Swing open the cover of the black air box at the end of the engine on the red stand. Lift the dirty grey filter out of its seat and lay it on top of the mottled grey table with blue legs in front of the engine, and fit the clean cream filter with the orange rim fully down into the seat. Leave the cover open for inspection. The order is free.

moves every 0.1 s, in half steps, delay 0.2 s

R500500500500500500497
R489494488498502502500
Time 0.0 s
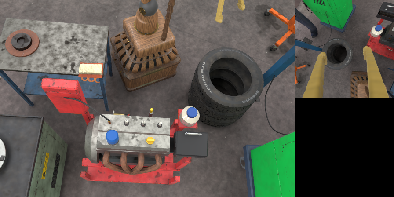C567 R641783504533589467416512448140

R473486467498506504491
R453478442496512506500
R438470419494516508490
R428468405492518510500
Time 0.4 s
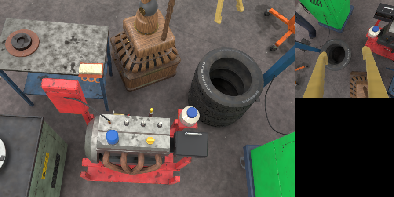C567 R637782500530589466414510450131

R423468397492518510492
R421468395492516510500
R419470398490516510492
R417474398490516510500
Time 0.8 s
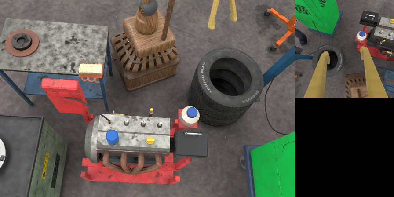C567 R622775479521589460408504460119

R417476398488516511492
R415478398488516509500
R413480398486514509492
R413484400484512509500
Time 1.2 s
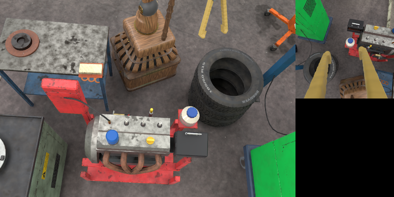C567 R604769457512588453405497470107

R413486398482512509491
R411492398478512509500
R411494400476510511490
R411498400474508511500
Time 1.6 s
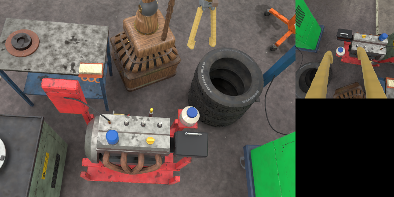C567 R586766435504583445403490478093

R411504398472506509490
R412508402470504511500
R412510402469502513489
R414518402467496514500
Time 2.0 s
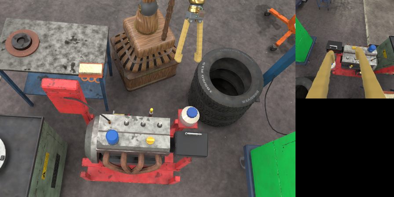C567 R567766413497573431403482485079

R414526404465490516485
R418538408463484518500
R426552415463476518500
R445550436469478515488
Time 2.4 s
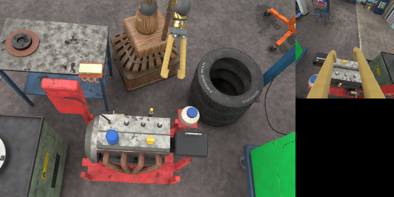C567 R548770392495554416406469486063

R471532467480486511500
R490518490490490506500
R494516496496492502500
R496516494496492502500
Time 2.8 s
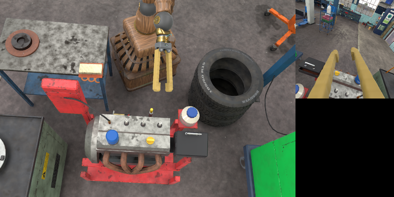C567 R539780381503538408412458480048

R496514494498492502500
R496514494498492502500
R496514494496492502500
R498516494496492502500
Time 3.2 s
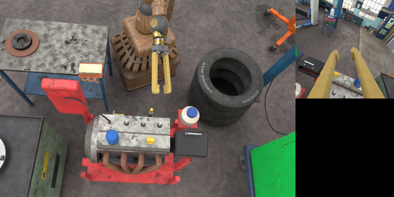C567 R539783380508536407414456476048

R498514494496492504500
R496514494496492504500
R496516494496494502500
R496518494496494502500
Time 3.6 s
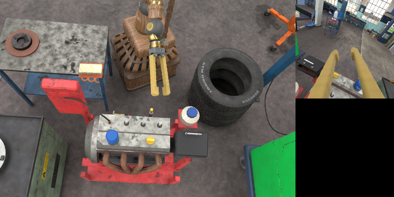C567 R538786379512533407416453472048

R500530494496486504489
R512568495494468508500
R526604495493454512480
R544622496499448514500
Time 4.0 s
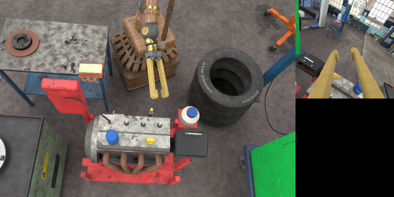C567 R538792377520531407421449466048

R560620495505448514500
R572614489509452516500
R579604478511456520500
R587596468513462523500
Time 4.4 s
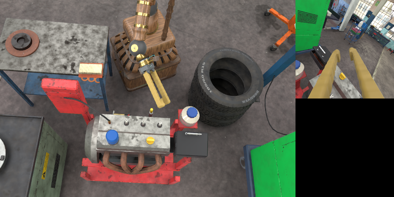C567 R548818376549534420444442441032

R590588462513468525500
R594580458511474528500
R596574456509478530500
R594570458507482530500
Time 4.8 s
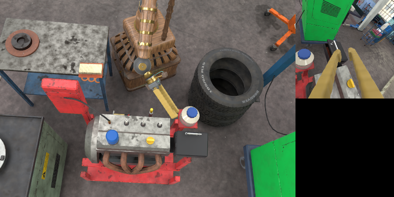C567 R567838369560551438472441425028

R584562464505486526500
R563548475503490520500
R539532486503494512500
R518514495500498506500
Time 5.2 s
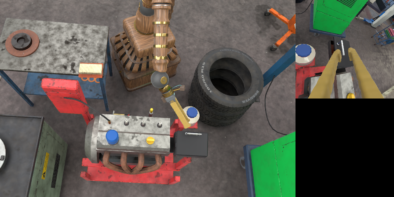C567 R586853361555566448494441419028

hold
hold
hold
hold
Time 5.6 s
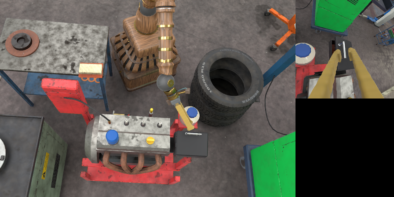C567 R590856360553568449498441419028

R508512492
R517528481
R525540473
R529544469500502498500
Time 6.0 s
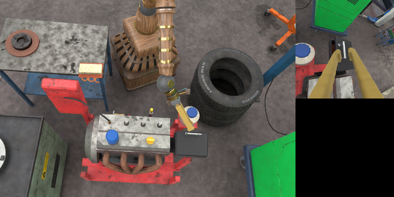C567 R591858359553568449498441419028

R531544471
R529536475
R521528479
R515518485
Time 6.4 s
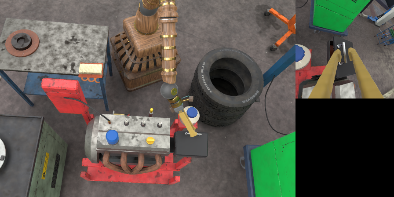C567 R597867352553568449497442419028

R508508492
hold
R502502498498500500471
hold
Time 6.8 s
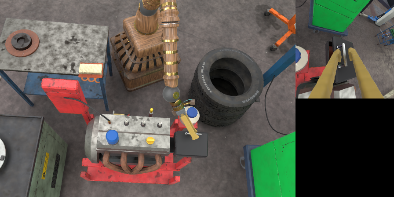C567 R599870350553568449497442419028

R502502500500500500500
hold
hold
hold
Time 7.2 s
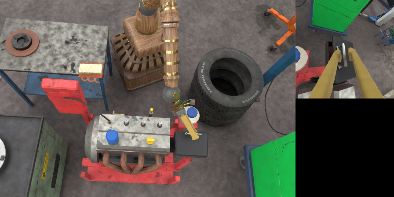C567 R600870349552568449497442419025

hold
hold
hold
hold
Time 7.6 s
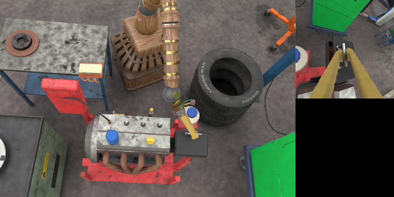C567 R600871349553568449497442419011

R500490494502500500500
R499476482508500500500
R498460462514500499500
R497446444516500497500
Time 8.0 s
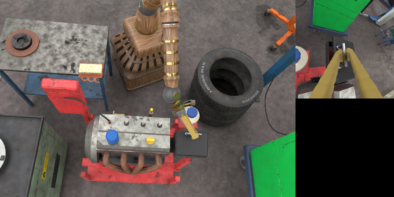C567 R600870349552569450497443418010

R497446430518502497500
R497452422518502497500
R496462416518502497500
R496472412518504497500
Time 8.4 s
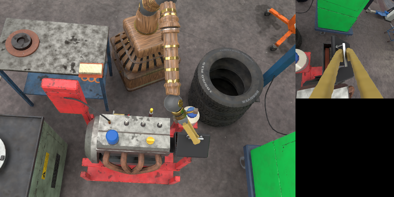C567 R599861339553576463498457410010

R496482412518504497500
R496492414518502497500
R496500418518502497500
R499506426516502497500
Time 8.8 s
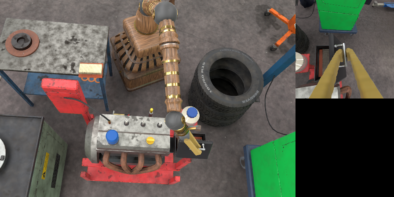C567 R599857323553581475498472404010

R499510434512502495500
R499512442510502496500
R500514450510504498500
R500512458508504498500
